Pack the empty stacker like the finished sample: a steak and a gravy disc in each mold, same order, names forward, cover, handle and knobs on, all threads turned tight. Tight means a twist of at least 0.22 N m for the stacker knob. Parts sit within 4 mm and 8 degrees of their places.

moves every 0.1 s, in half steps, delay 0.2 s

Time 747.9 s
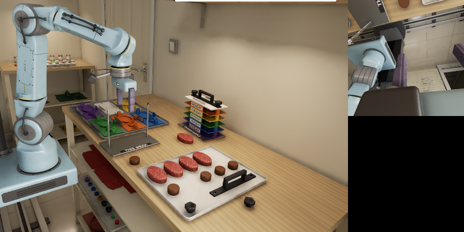C521 R460572465501600500559499419072e383508489

hold
B500495500
B500482500
B500467500
B500456500
B500453499
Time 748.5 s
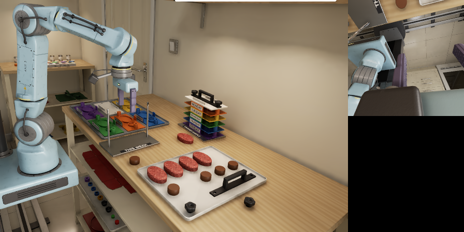C521 R463572462501600500559499419072e385508486

B500458499
B500469500
B500486500
hold
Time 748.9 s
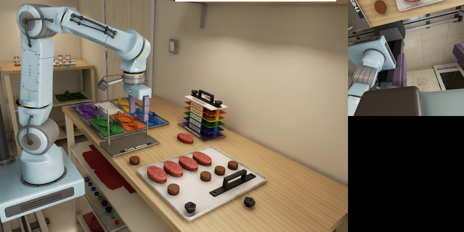C521 R474572446501600500559500419072e396508471

hold
hold
hold
hold
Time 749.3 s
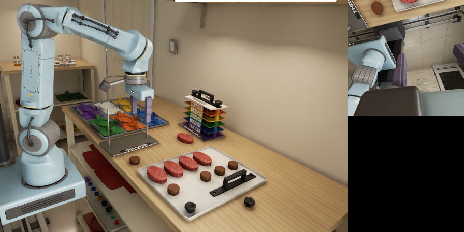C521 R475572445501600500559499419072e398508468

R513526505500524500493
R527552507500548500500
R535566511500560500500
R533566511500562500500
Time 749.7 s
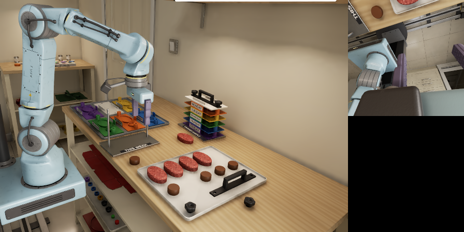C521 R477576445501600500548499412067e399509468

R533566511500564500500
R533566511500562500500
R533566511500562500500
R533566511500564500500
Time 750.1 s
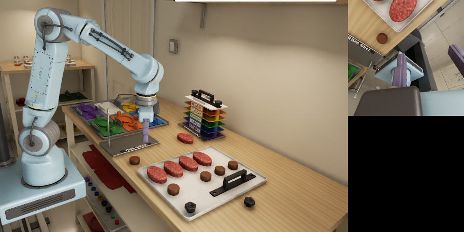C521 R485590448500600500503500400065e410511469

R535568511498566500500
R533568511498564500500
R535568511500564500500
R533564511500562500500
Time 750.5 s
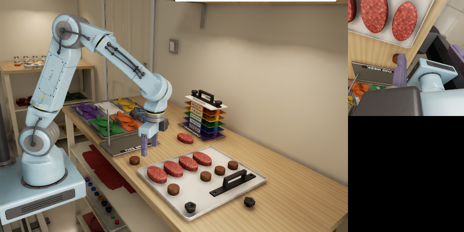C521 R492605450500600499457499410065e422515471

R529556509500554500500
R525546508500544500500
R514526503500526500500
R504510502
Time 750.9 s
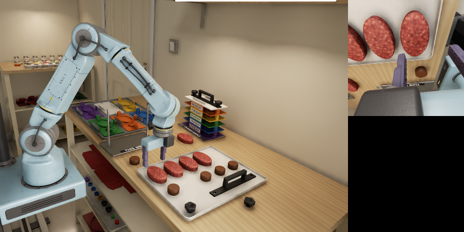C521 R499618452500600500423500436065e435521475

hold
hold
R504524500
R506546499
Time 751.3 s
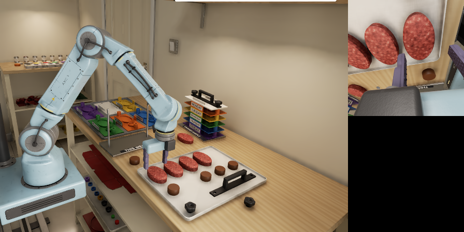C521 R500620453500600500419500442065e438523477

R506548499
R500532500
R498516498
hold
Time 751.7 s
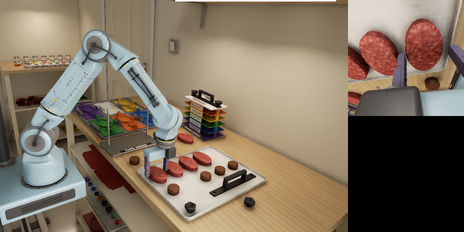C521 R501628452500600500419500442065e443526477

hold
R500500500500500500487
hold
hold
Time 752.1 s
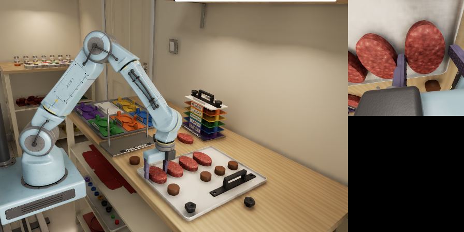C521 R501630452500600500419500442065e444527477

hold
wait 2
R500500500500498498490
hold
R500500500500500500500
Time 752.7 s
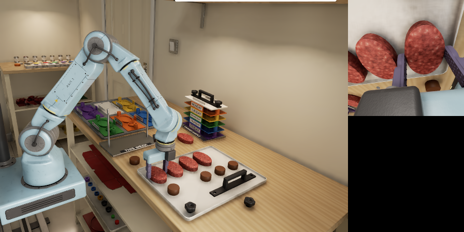C521 R501630452500600500419500442057e444527477

hold
hold
hold
R500480500
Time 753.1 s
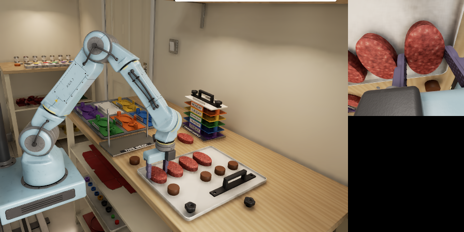C521 R501630452500600500419500441057e444526476

R500460500
R500454500
R502462500
R502476500
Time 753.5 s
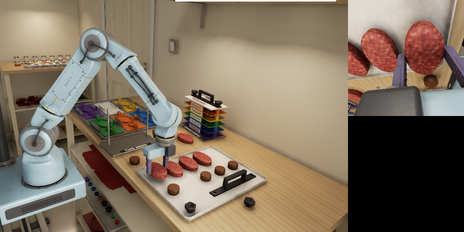C521 R501624452500600500419500441057e441525477

hold
hold
hold
R483478528
R463456556
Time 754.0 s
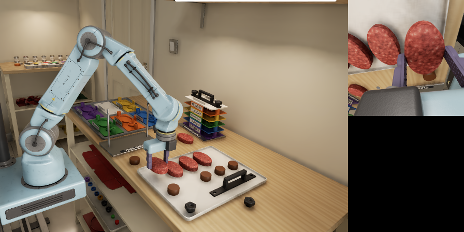C521 R501620452500600500419500441057e439523477

R451442573
R449440575
R449440575
R448438580
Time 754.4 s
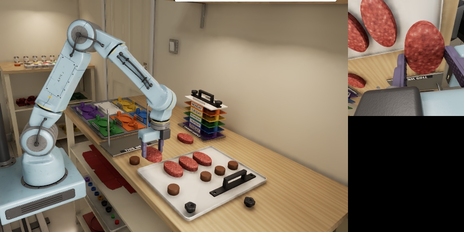C521 R494612462501600500419500441057e428518480

R450438579
R448438580
R447438578
R449440577
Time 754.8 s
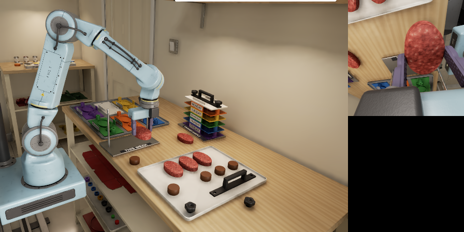C521 R483599479500600500419500442057e411511480

R448444582
R446452584
R445462588
R443474590
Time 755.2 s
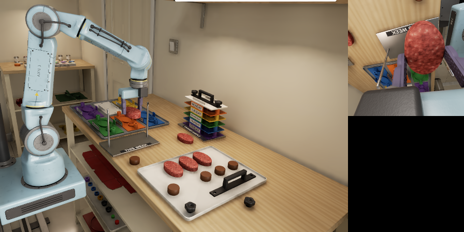C521 R471587496500600500419500442057e397508476

R441486590
R439494593
R437498593
R439502595
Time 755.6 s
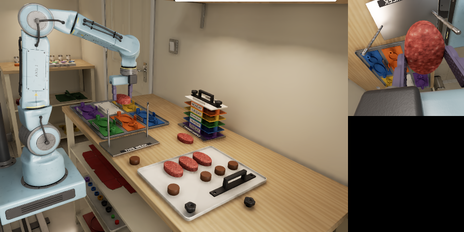C521 R459580515500600500419500442057e392508474

R441504592498500500500
R439510593
R439518593
R441528590
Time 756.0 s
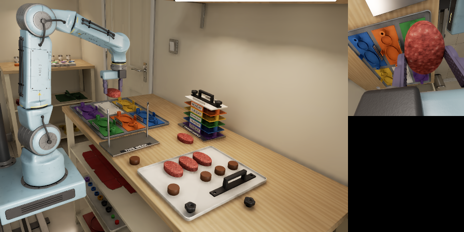C521 R445581535500600500419500442057e392508478

R444538586
R444546584
R444550584
R446550584
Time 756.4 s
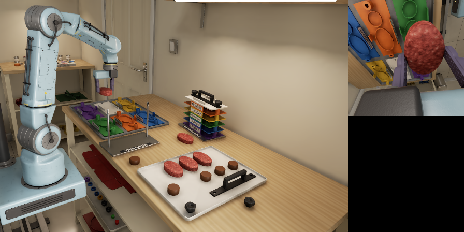C521 R432586555500600499419500442057e394509488

R446548582
R446550582
R446552584
R446552584
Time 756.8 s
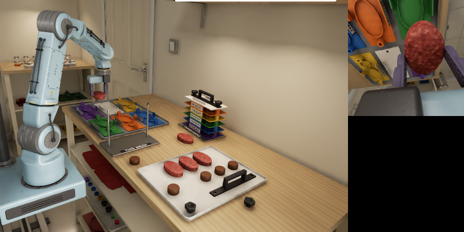C521 R420597573500600499419500442057e397513502

R448550584
R448550584
R448552584
R448550584
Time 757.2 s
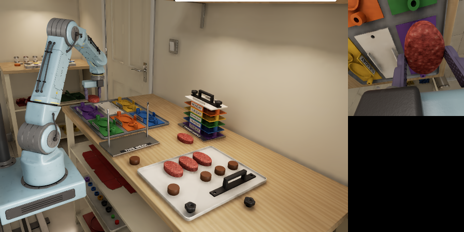C521 R407608591500600499419500442057e396521519

R455542571
R467532554
R483518530
hold
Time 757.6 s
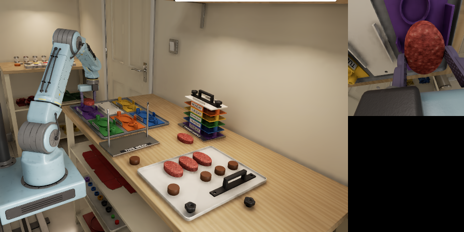C521 R396618608500600499419500442057e393531535

R502500500
hold
hold
hold
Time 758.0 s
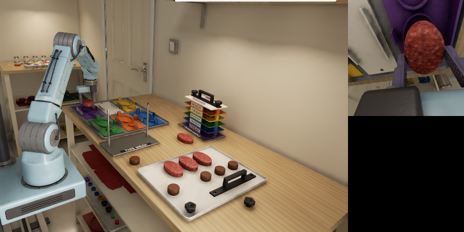C521 R393620612500600500419500442057e392534539

R500520502
R498538504500502500500
R498540504
R500526500500500500510
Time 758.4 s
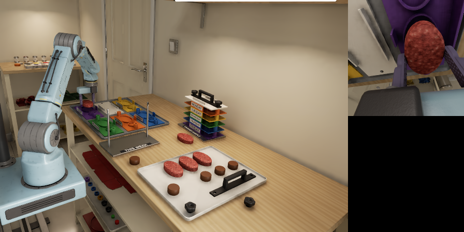C521 R393623612500600500419500442057e392535539

R500516498500500500506
hold
hold
hold
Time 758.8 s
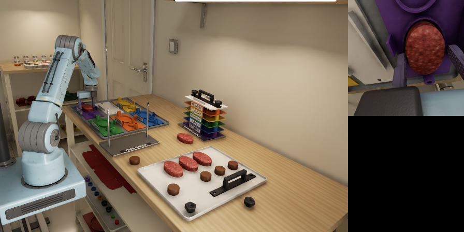C521 R393629612500600500418500442063e392537542

hold
R502464502
R508432499
R523436472
R540464442
R552470420e525450431
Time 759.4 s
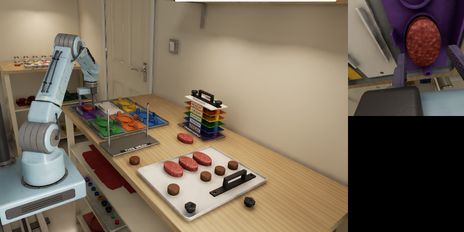C521 R394621612500600500418500442063e391534539

R556468414
R557468412
R557466410500500500500
R557466412
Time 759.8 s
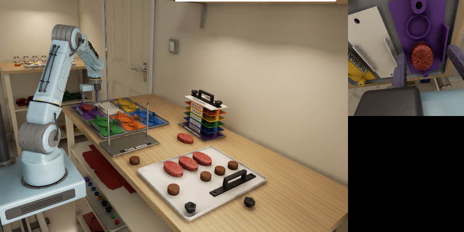C521 R404614597500600500418500442063e396524526

R559468412
R559468412
R559466412
R558468414
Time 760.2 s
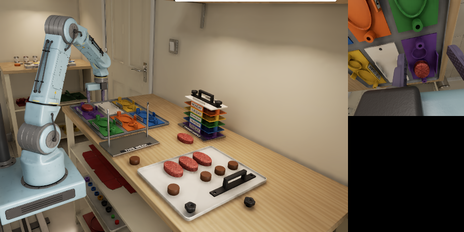C521 R417606577500600501418500442063e398516509

R558468414
R559466412
R559466410
R559468412
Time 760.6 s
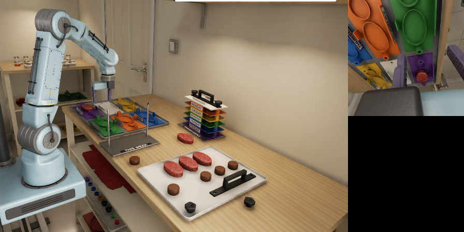C521 R430599558500600500418500442063e397511494

R559466412
R559466412
R557468412
R559468412
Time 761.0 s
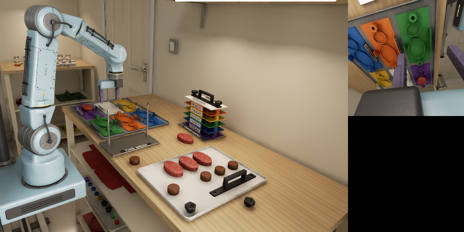C521 R443592539500600500418500442063e394509483

R558470416
R551474427500500500500
R539480444
R521488468
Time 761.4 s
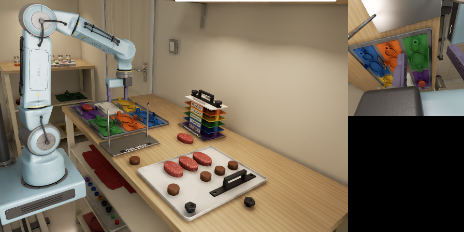C521 R456585520500600500418500442063e393508476

hold
hold
hold
R500500500
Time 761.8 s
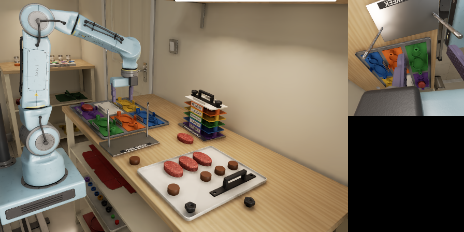C521 R461582512500600500419500442063e393508475

hold
R507502485500500500487
R520508458
R526526439
R526554439
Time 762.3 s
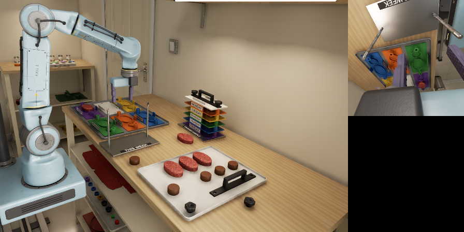C521 R462582511500600500418500442062e393508475

R524574441
R524580443
R524580443
R523578445
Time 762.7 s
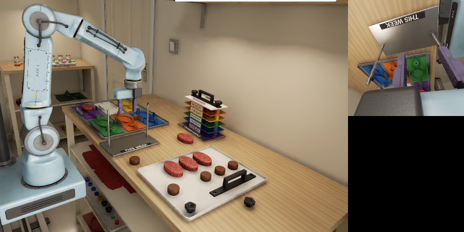C521 R467593498500600500419500442050e397508476

R522578443
R524578443
R521570450
R516556460
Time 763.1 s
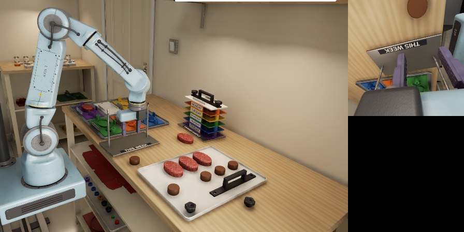C521 R473610486500600500419500442050e408511480

R511538473
hold
R500502498
hold
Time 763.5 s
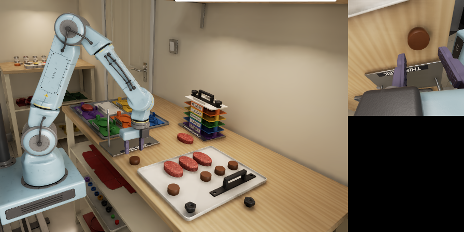C521 R477623477500600500419500442050e420514482

hold
hold
hold
R500500502
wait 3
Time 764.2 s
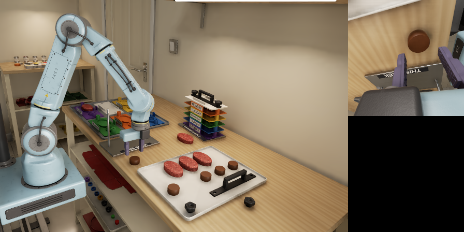C521 R477623477500600500419500442050e420514482

R500518496
R499536492
R497538492
R495528494
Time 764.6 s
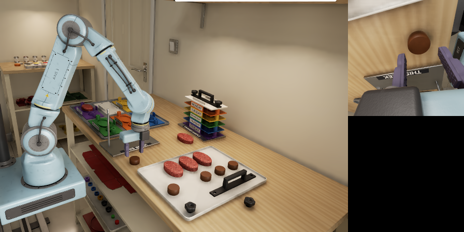C521 R477626476500600500419500442050e421515482

R496514498
R498506500
hold
R500500500500500500483
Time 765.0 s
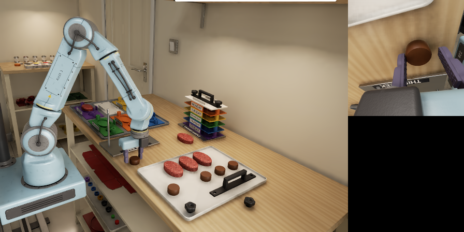C521 R476631475500600500419500442050e425517483

hold
hold
hold
R500500500500500500492
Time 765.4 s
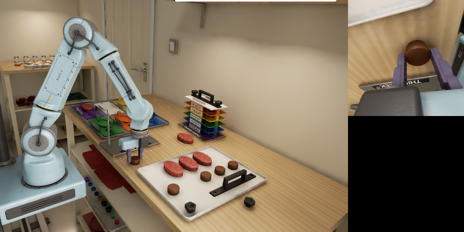C521 R476631475500600500419500442037e425517483

hold
hold
hold
R500480500
R500460500
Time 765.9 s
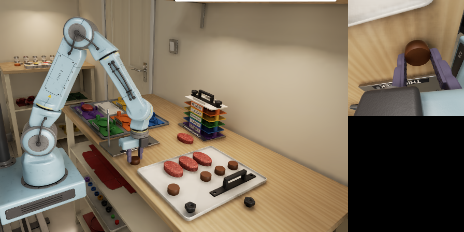C521 R476631475500600500419500442037e425517483

R500454500
R502462500
R502478500
R500492500
